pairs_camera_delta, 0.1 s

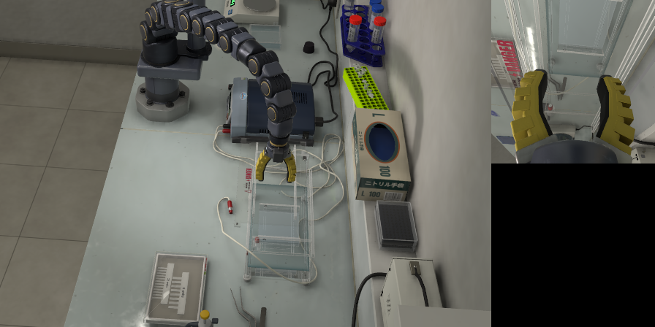R 69 26 1518, -5 81 59, 100 6 0, 51. Camera 2105, 4 -71 -70

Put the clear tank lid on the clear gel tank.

position x=+12 y=+6 z=-5 rotation rx=+0.1 ry=+0.1 rz=+0.0 grip=+3
